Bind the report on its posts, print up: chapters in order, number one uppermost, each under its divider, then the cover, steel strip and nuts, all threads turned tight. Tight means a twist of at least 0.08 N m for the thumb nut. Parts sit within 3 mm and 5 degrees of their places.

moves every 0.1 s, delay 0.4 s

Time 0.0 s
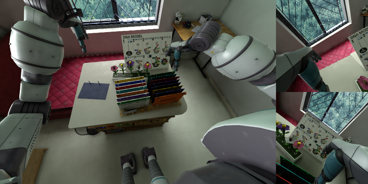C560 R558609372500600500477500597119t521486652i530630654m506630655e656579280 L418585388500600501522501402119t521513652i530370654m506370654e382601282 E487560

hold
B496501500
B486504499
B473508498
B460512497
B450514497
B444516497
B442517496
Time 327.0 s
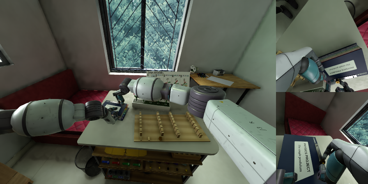C532 R460629411501600501438500579008t524538633i526578636m509554592e571560327 L459623380526525593482406530000t522457653i524427655m509446593e352556282 E500532

R500501500500540500500t502517492i503482490m500500496 Li498485503
R500501499501544500500m500500496
R500501499501547499500t502515493i503483492m500500496e464501503
R500501499500550499500t502513494i503485493m500500496
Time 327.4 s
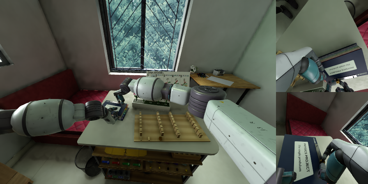C532 R460629411500600500445500584003t524542632i527576635m509554591e571561326 L460623380526525593482406530000t522457653i524427655m509446593e352556282 E500532

R499501500500552499500t502511495i503486493m500500496e443503499
R499501499500552499500t501509496i502490495e437499497 Li499486501
R499501499500544498500t500504498i500496498m500500501 Li499487501
R499501499500532498500t499500500i499500500m500500503e454498494
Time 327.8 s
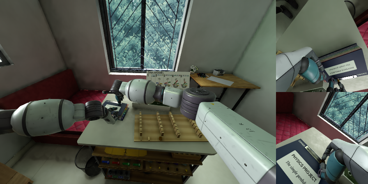C532 R461629410499600500507500600002t524542632i526576635m509554585e561563327 L460623380526525593482406530000t522457653i524426656m509446593e352556282 E500532

R500501500500510498500t500499500i500501500
R501501501500487499500i500501500m500500501 Li498484503
R502501502500468500500t500499500
R502501503500455500500t500498500i500502500e556493507 Li498484503
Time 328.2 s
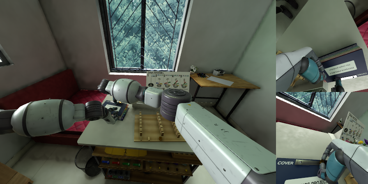C532 R461629409499600500571501570002t525542633i527575635m509554582e538564326 L460623380526525593481406530000t522457653i524429655m509446593e352556282 E500532

R501502504500449500500t500497500
R500502503499447500500i500502499e555494501
R500501503499450501500
R500500503499453502500m500500503 Li499485502
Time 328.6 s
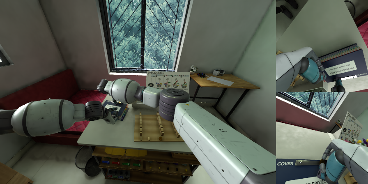C532 R461629409500600500563500578005t525540633i526577636m509554585e541563327 L460623380526525593481406530000t522457653i524427655m509446593e352556282 E500532

R500502502499457502500m500500506e530502496
R500501503499460502500t500501500i500499500m500500508e519496498
R500500503500468502500t500505500i500496500e510495500
R499500503500477502500 Li498485502
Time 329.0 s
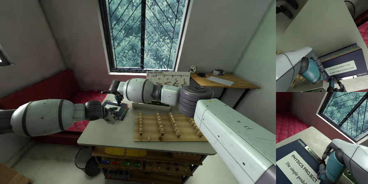C532 R460629410502600500492500600009t524538633i526579635m509554585e563560328 L459623380526525593482406530000t522457653i524427655m509446593e352556282 E500532

R499501502500493501500t500499500i500499500 Li498484502
R500502501499509501500t500506497i501494497m500500498
R501502500499523500500t502514493i503486493m500499496e498507499 Li498484502
R501502500500533500500t503520490i504482490
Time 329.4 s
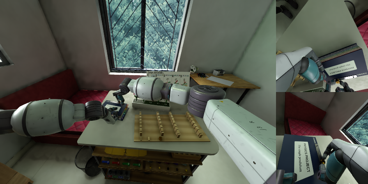C532 R460629411501600501439500579007t524539633i526578635m509554593e571559327 L459623380526525593482406530000t522457653i524428655m509446593e352556282 E500532

R500501500501540500500t502517492i503483491m500500496 Li498484502
R499502499501543500500i502482491m500500496
R499502499500547499500t501516493i501484492m500500496e462502503 Li498483503
R499502499500550499500t502514494i502485493m500500496
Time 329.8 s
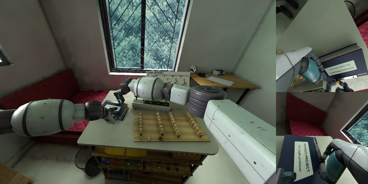C532 R461629411500600500446500584002t524542632i527576634m509554591e571561326 L459623380526525593482406530000t522457653i524428655m509446593e352556282 E500532

R498502499500552499500t502512494i500487493m500500496e443503500 Li498483503
R499502499500552499500t501510495i500489494m500500496e438500497
R499502499500543498500t501508497i500492496m500500497e442497495
R499502499500532498500t501507497i501493496m500501498
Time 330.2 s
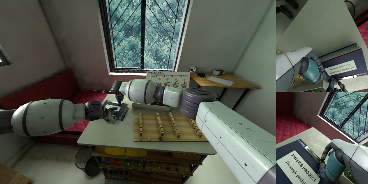C532 R461629410499600500507500600002t525543632i529575635m509553586e561563327 L459623380526525594482406530000t522457653i524428654m509446593e352556282 E500532

R500502500500519498500t501506498m500501498
Ri501494497m500502498
Ri501493497 Li498485503
hold
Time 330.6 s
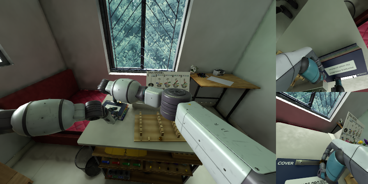C532 R461629409499600500571501570002t525542632i527575635m509553581e538563326 L460623380526524594481406530000t522457653i524426655m509446593e352556282 E500532

Rt500505498i501494497
R501502501500500500500t500502499i500497499
Rt500499500i500501500 Li499486501
R501502501499493500500
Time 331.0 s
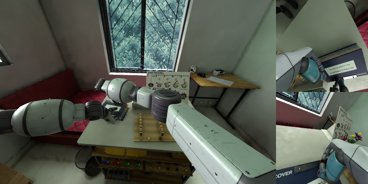C532 R460629409500600500582500557003t525542633i527575635m509556579e530564325 L460623380526525593482406530001t522457653i524426656m509446593e352556282 E500532

R501502501499483500500i500501500
R502501502500470500500t500499500i500501500e541494508
R502501503500459500500t500498500i500502500
R501502503499454501500t500498500i500502500e556494505 Li498484503
R501502503499454501500t500498500
R500501503499455501500e547497499 Li498484503
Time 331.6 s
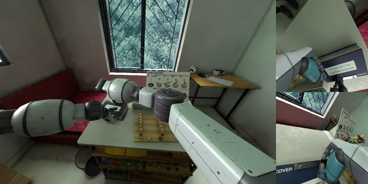C532 R461629409500600500575500566005t525541633i527577635m509556578e535564326 L460623380526525593481406530000t522457653i524428654m509446593e352556282 E500532

R500501503499456501500t499501501i500499500m500499512
R500500502500464502500t499505501i500495500m500499514e530499498
R500501502500475502500
R500501502500486502500t500499500i500499500
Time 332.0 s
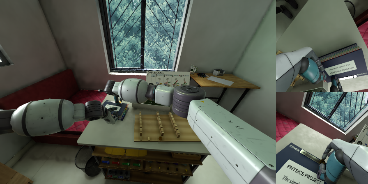C532 R461629410501600500521500598009t525538633i527579635m509556578e556560328 L459623380526525593482406530000t522457653i524427655m509446593e352556282 E500532

R499502501499495501500t500505496i501494496m499500500
R499502501499500501500t501514492i503486492m500500496
R499501501500502500500t502521489i504479488
R500500501500506500500i504481489m500500496
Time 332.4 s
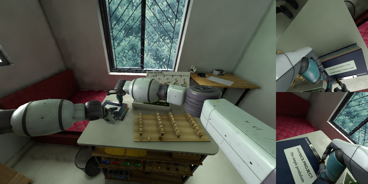C532 R461629410501600501469500595005t525540634i526577636m509554592e568560327 L459623380526525593482406530000t522457653i524427655m509446593e352556282 E500532

R499500500500513500500t503520490i502480489m500500496
R499500500500522500500m500500496e486498502
R499500500500530500500m500500496
R500500500501529500500t505520490m500500496
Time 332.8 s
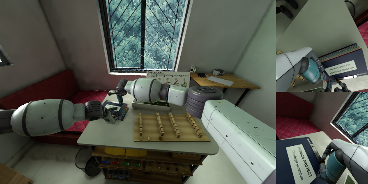C532 R461629410500600500466500594003t524542632i529576635m509555589e569560327 L459623380526525593482406530000t522457653i524427655m509446593e352556282 E500532

R500500500501524499500e478499501 Li499485502
R500500501500514499500t505518491i502481490m500500497
R499500501500505499500i502482490m500501497
Rt503517491i503483490
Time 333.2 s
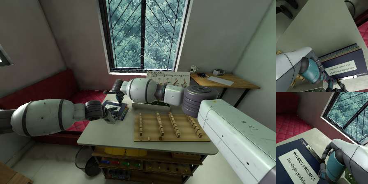C532 R461629410499600500497500600003t523542632i528575635m509555584e563560327 L459623380526525593482406530000t522457653i524427655m509446593e352556282 E500532

Rt502516492i503484491 Li498485502
hold
Li498484502
Rt502515492i503485491
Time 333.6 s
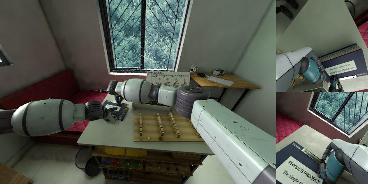C532 R461629410500600500519500598003t525542633i526575635m509555580e558561328 L460623380526525593481406530000t522457653i524428655m509446593e352556282 E500532

R499501502t502515493
Li498483503
hold
R500501502 Li498483503
hold
R500501501500504500500
R500501501500513500500
R499501501500524500500
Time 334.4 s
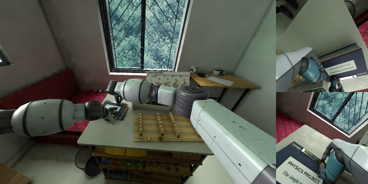C532 R461629410500600500519500598003t525542633i526575635m509556579e557561328 L459623380526524594482406530000t522457653i524427655m509446593e352556282 E500532

R499501500500535500500e459501499
R499501500500539499500t501510495i502490495
R499501500500533498500t500502499i500498499
R500501500500523499500t501500500i500501500
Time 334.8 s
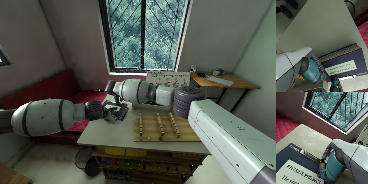C532 R461629410499600500538500593003t525542633i527575635m509556579e551562328 L459623380526524594482406530000t522457653i524427655m509446593e352556282 E500532

R500501501500512499500t502500500
R500502502500500499500t502500500i500501500
R500502502500485499500t501499499i500501500
R501502503500471500500t501498499i500503500e538494506
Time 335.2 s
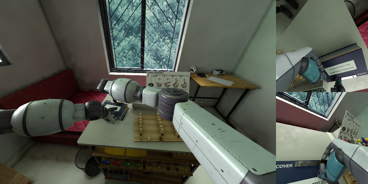C532 R461629409499600500574500567005t524541633i526575635m509556579e538563327 L460623380526524594481406530000t522457653i524427655m509446593e352556282 E500532

R502502504499458500500
R501502503499449500500t501498500e558493504
R500502502499445501500t500499500
R500501502499449502500t499503501i500497500m500499514e550498498
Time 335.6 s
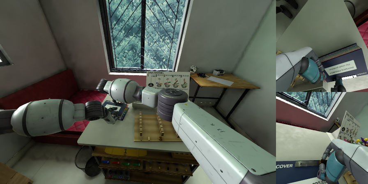C532 R461629410500600500567499574007t525539633i526577635m509556579e537563326 L460623380526524594481406530000t522457653i524427655m509446593e352556282 E500532

R501502502499459502500t498505501i500495500
R500501502500471502500i500495500
R499502502500486502500t499500500i500500499
Rt500504497i501494497m500500499
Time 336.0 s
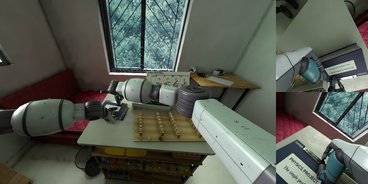C532 R461629410502600500499500600010t526537633i526579635m509555579e559560328 L459623380526524594482406530000t522457653i524427655m509446593e352556282 E500532

R500502501499501501500t502513493i503486493m500500496
R500501501500504500500t503521489i504480489
R500501501500509500500t503519490m500500496
R500501500500517500500t503520490i503479489m500500496e490497502
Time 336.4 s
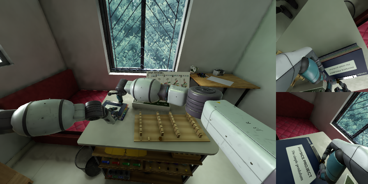C532 R460629411500600501465500594005t524540634i526577635m509555592e568561327 L459623380526524594482406530000t522457653i524427655m509446593e352556282 E500532

R499501500500527500500m500500496
R499501500500531500500t503519490i502480489m500500496
R500501500500527499500t504518491i502482490m500500496e477499501
R500501500500519499500t504516492i502484491m500500496 Li498485503
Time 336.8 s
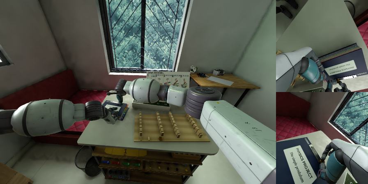C532 R461629411500600500475500597002t524542632i529575635m509555587e568561327 L459623380526525594482406530000t522457653i524427655m509446593e352556282 E500532

R500501501500509499500t504514493i502485492m500500496
Rt505513494i502487493m500501497
R501502501t505512494
Ri502488494
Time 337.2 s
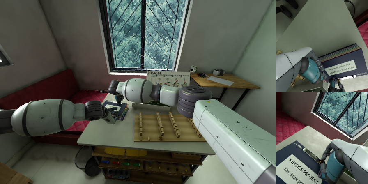C532 R461629410500600500515500599002t522542633i527575636m509555582e560561328 L460623380526524594481406530000t522457653i524427655m509446593e352556282 E500532

R500502501500505500500t505511495i502489494 Li499486501
R500501500500516500500
R499501500500525500500t503507497i501493497e472501500
R498502500500528500500t500501499i500499500
R498502500500524499500t500500499i500501501
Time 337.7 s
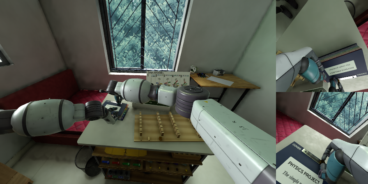C532 R461629410500600500519500598003t522542633i527575636m509556578e557561328 L459623380526525594482406530001t522457653i524426656m509446593e352556282 E500532

R498502501500513499500t501499500
R499502501500501499500i500502500 Li498484503
R499502501500488500500t501499500
R500502502500476500500t501497500i499504500e526495503 Li498484503
